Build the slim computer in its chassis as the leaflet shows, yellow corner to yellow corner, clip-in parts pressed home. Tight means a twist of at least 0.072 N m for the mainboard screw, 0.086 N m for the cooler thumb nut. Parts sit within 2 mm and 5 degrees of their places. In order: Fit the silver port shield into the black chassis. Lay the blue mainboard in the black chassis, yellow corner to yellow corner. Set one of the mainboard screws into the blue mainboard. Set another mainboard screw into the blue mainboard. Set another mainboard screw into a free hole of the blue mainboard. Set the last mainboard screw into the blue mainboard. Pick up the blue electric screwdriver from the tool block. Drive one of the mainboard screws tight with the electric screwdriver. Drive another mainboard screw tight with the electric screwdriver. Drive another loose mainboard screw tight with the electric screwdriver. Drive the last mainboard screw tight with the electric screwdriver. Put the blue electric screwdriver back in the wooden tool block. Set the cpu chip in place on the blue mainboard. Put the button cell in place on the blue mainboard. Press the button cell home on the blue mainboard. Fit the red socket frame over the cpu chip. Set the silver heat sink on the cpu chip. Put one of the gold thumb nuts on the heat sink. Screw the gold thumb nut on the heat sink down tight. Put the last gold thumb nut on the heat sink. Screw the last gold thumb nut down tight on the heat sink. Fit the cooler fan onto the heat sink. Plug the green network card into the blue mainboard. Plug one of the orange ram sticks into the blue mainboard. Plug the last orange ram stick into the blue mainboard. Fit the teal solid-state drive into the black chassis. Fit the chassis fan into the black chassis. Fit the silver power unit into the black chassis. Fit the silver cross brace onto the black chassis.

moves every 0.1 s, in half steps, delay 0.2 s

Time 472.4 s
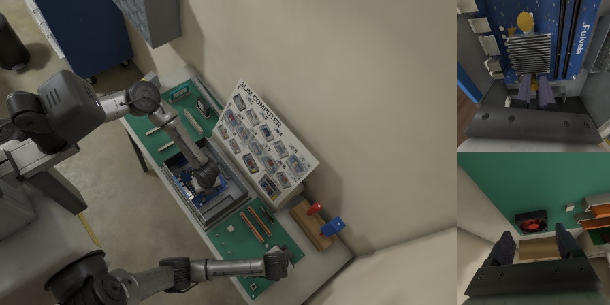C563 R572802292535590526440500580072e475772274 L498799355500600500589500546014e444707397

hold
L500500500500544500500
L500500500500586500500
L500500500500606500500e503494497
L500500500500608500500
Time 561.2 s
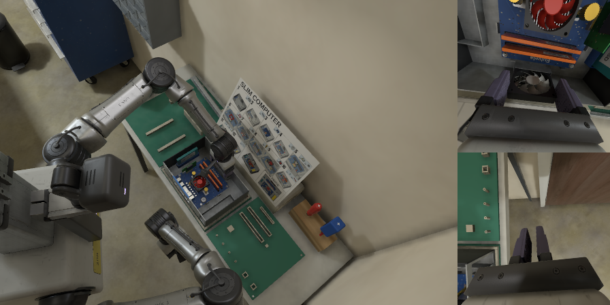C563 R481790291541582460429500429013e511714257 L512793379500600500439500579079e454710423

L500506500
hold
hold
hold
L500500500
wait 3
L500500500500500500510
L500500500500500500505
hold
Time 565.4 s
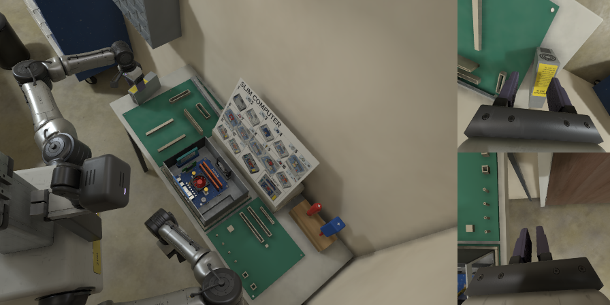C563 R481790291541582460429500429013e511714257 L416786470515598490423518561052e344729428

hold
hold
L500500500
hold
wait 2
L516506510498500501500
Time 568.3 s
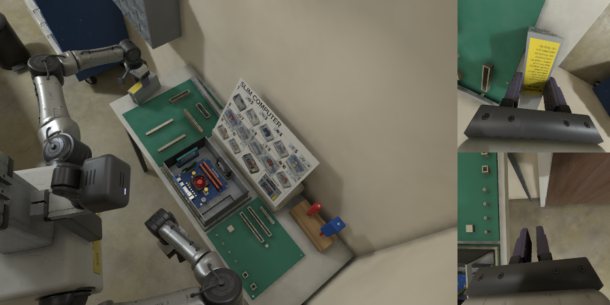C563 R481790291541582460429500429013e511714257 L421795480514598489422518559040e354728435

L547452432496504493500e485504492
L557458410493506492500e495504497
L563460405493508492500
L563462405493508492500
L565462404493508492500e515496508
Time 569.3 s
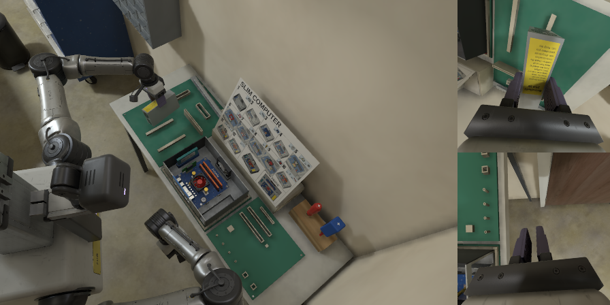C563 R481790291541582460429500429013e511714257 L447775440520596480431528567040e356727435

L562474401500516506500
L562476401501514507500
L564476402501514507500
L562476404504514507500
L562478404507512508500e622456506
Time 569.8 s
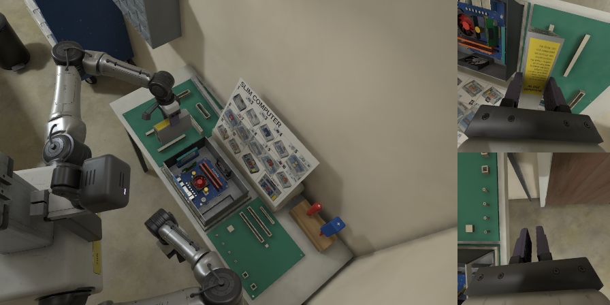C563 R481790291541582460429500429013e511714257 L463769414511597479439524576040e376719443

L562480404508512506500e629450496
L563480405510512505500
L562484404511510506500
L562484404511508506500
L564486402510504505500
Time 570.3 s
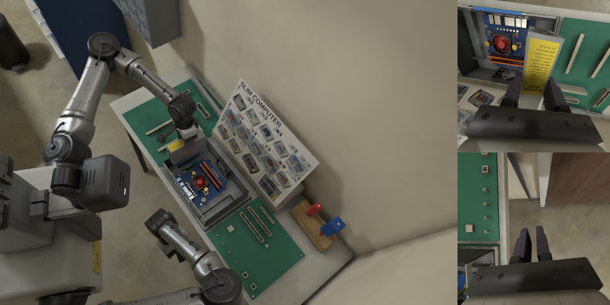C563 R481790291541582460429500429013e511714257 L479765388503599485447514583040e409708443

L565488404508500503500e625468442
L564490402507496502500e618468432
L564490402508492501500e610472425
L565492404507490499500e601478421
L563494405506490498500e592484414
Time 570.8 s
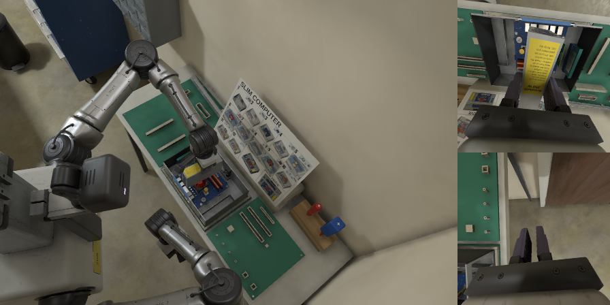C563 R481790291541582460429500429013e511714257 L495763363499600494447504584040e443699430

L560498411506490498500e581490416
L551504421506490498500e568496423
L533520450e545508448
L515534481502498499500e523516475
L503526500
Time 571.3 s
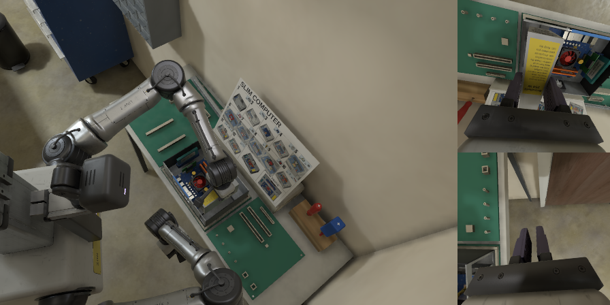C563 R481790291541582460429500429013e511714257 L510764340500600500439500580040e467696408

L500508506
hold
hold
hold
hold
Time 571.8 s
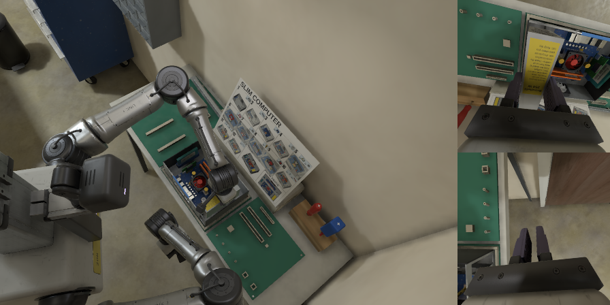C563 R481790291541582460429500429013e511714257 L511769339500600500439500579040e470698405

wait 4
L503494500
hold
hold
hold
L502506499
L502514499498500501500
L502518499
L501514502
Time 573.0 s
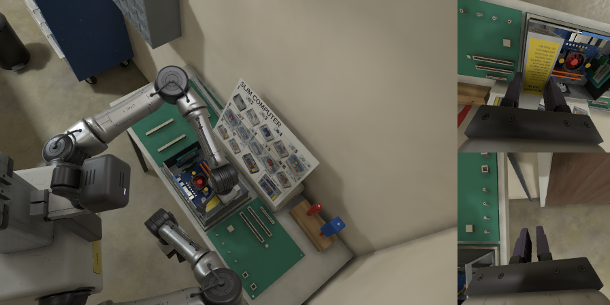C563 R481790291541582460429500429013e511714257 L511769339501600500439500579040e470699405

L501508502
hold
hold
hold
L502508499
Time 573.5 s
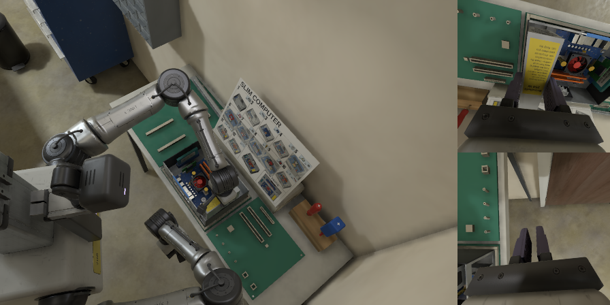C563 R481790291541582460429500429013e511714257 L512773339500600500439500579040e470701405

L500520497
L499528496
L499526496
L500526497
L502524499
L502514499
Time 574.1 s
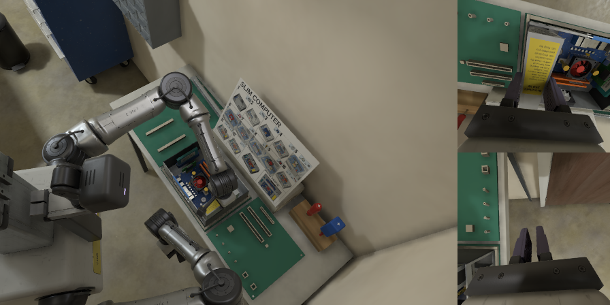C563 R481790291541582460429500429013e511714257 L511779338500600500439500579040e471705404

L502504499
L502510499e503498495
L502522499
L502526499
L502526499
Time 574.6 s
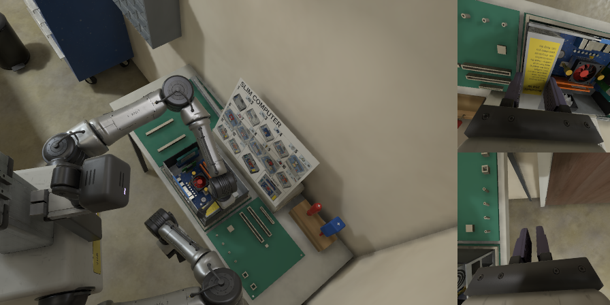C563 R481790291541582460429500429013e511714257 L511784338500600500439500579040e472707403

L502520499
L502510499
L503502500
hold
hold
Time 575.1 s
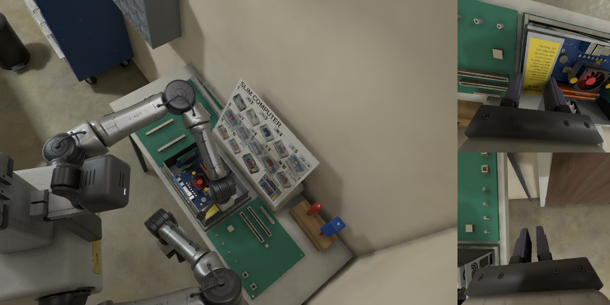C563 R481790291541582460429500429013e511714257 L511790338500600500439500579040e473710402

L502496499500500500500
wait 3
L502500499500500500510
L502500499500500500506
hold
hold
L498496501
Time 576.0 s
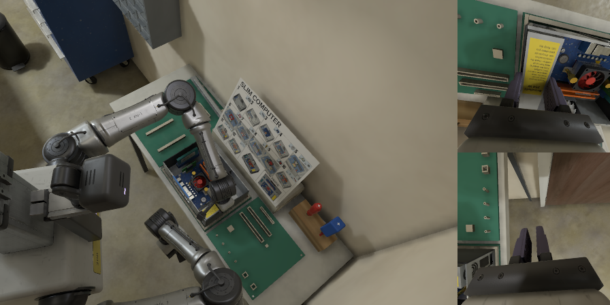C563 R481790291541582460429500429013e511714257 L511790338499600500439499579040e473710402

L500488503
L500478503
L500474500
L500478500
L500488500
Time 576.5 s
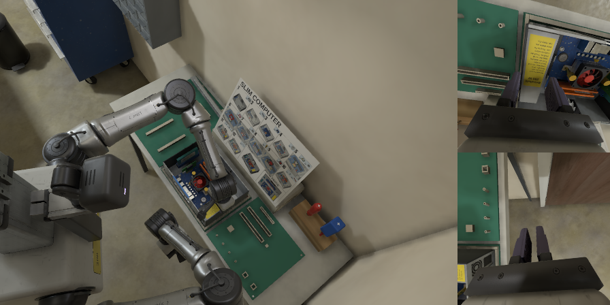C563 R481790291541582460429500429013e511714257 L511788338499600500439499579046e473709402

hold
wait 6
L497500500
hold
L500500500
hold
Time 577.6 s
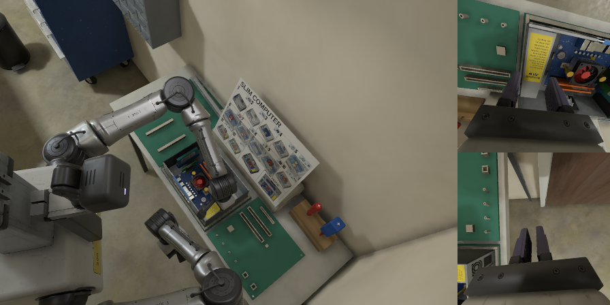C563 R481790291541582460429500429013e511714257 L511784338499600500439499579046e473708403

L500498500500500500504
L500480503
L498454510500502500500
L496438538500512500500
L491438572500524500500e451464556
L487456598500532500500e437472568
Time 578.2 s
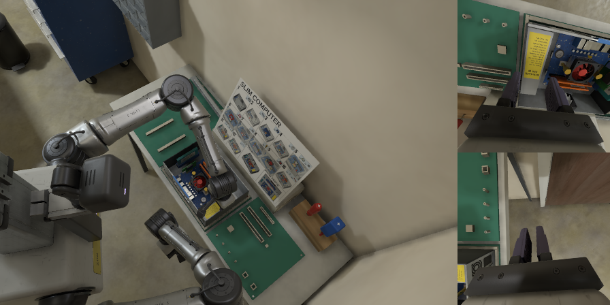C563 R481790291541582460429500429013e511714257 L511782338499600500439499579046e471705404

L485480611500536500500e431490570
L483498615500538500500e427506571
L485500617500538500500e424512568
L486500618500540500500e425512560
L485500619500540500500e426510552
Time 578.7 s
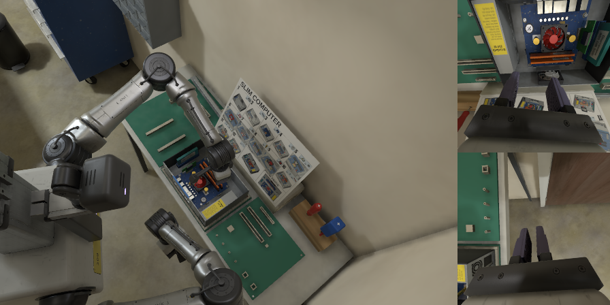C563 R481790291541582460429500429013e511714256 L508771360500600500461500592050e455701421

L485500619500540500500e427510545
L485500617501538502500
L485500617501538502500
L485500617502540499500
L486502618502540499500e442508524
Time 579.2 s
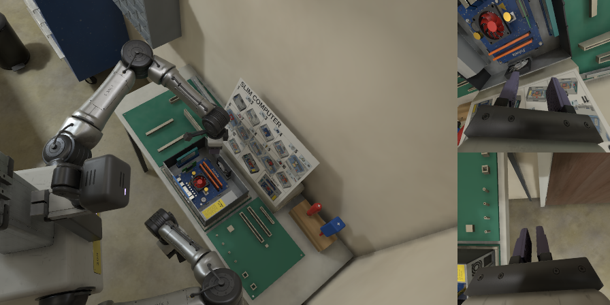C563 R481790291541582460429500429013e511714256 L504771394499600499498501600050e436704434

L485502617500540500500
L485500617500540500500
L483500618500540500500
L485500617502538499500
L488500617502538499500e481506506
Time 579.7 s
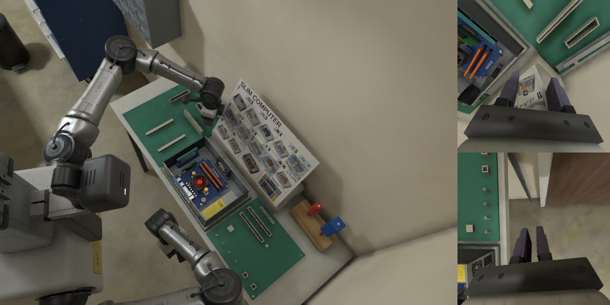C563 R481790291541582460429500429013e511714256 L500771425500600499534501594050e421707440

L485500617501540502500e491500502
L486498618500540500500
L486502615502540499500
L486508615502538499500
L489534600502534499500
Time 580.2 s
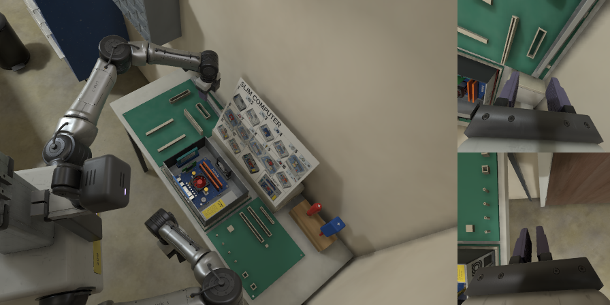C563 R481790291541582460429500429013e511714256 L496771452499600499561501579050e417709442

L491564582502528499500
L494594551503518500500e540536491
L500608521503508500500e536540487
L503598503
L502574499500502500500
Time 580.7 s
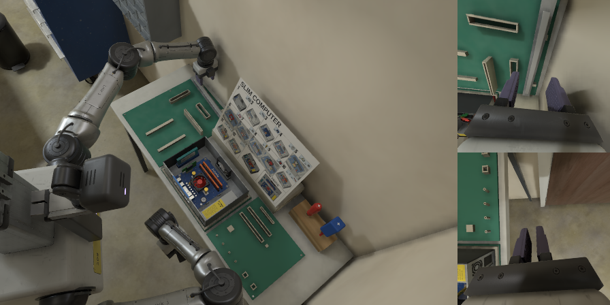C563 R481790291541582460429500429013e511714256 L492780478500600499581500558050e423716440

L502542499
hold
hold
hold
hold
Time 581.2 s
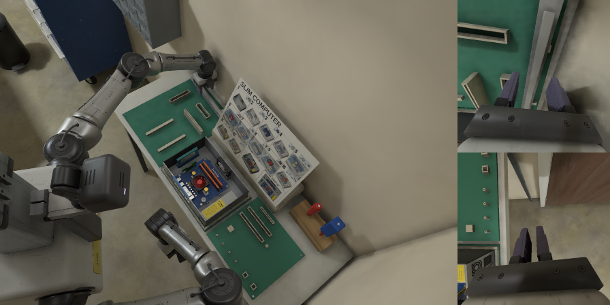C563 R481790291541582460429500429013e511714257 L492799480500600500583500556050e428723438

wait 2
L509508486500500500492
L517518474
L522524468
L519524473
L512522484
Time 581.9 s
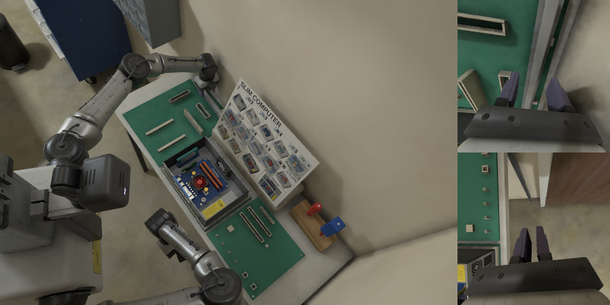C563 R481790291541582460429500429013e511714257 L495801476500600500583500556050e429724438

L506522492500502500500
L503522497
L500522500
hold
hold
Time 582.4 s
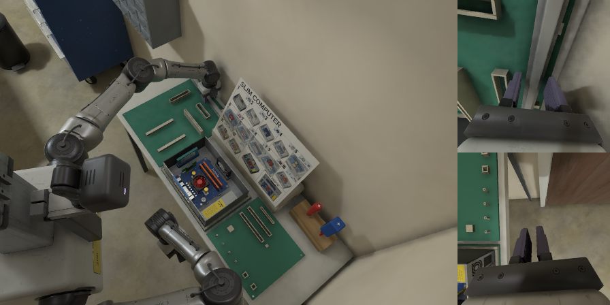C563 R481790291541582460429500429013e511714257 L497807473500600500583500555042e432727436

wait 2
L500500500500500500460
L500500500500500500460
L500500500500500500460
L500500500500500500461
hold
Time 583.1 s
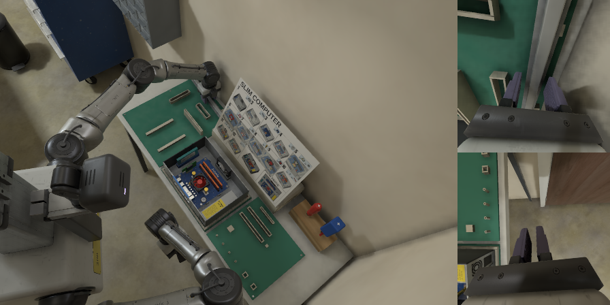C563 R481790291541582460429500429013e511714257 L497808473500600500583500555042e432728436

hold
hold
hold
L500496500
L500474500
L500444500e484466512
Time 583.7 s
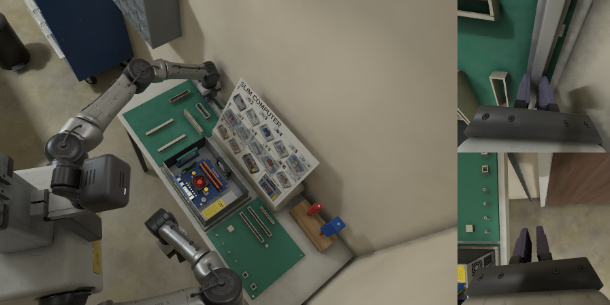C563 R481790291541582460429500429013e511714257 L497808473500600500583500555015e432728436

L501414502e478450514
L497392500e469442516
L488386492
L472396480
L446424459500498500500
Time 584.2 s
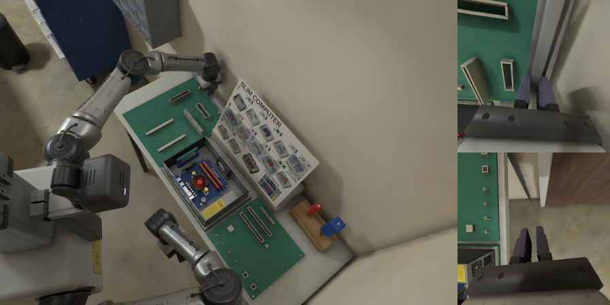C563 R481790291541582460429500429013e511714257 L497795473500600500583500555015e427719439

L423452442
L411480431498498501500
L407494427
L409500423498498501500
L415502418
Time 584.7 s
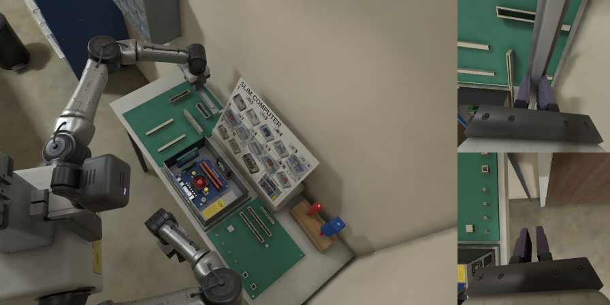C563 R481790291541582460429500429013e511714257 L482774462500600501583499556015e404713444

L430502407498498501500
L450502397
L477502388498498501500
L502502384497498500500
L526500387497498500500
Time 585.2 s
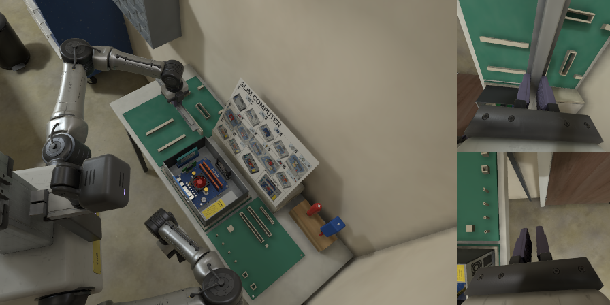C563 R481790291541582460429500429013e511714257 L464774442500600501582500557015e382717444

L546500391
L560500395500498500500
L567502400500498500500e618464493
L570500404e624458485
L573498407500498500500e625464476
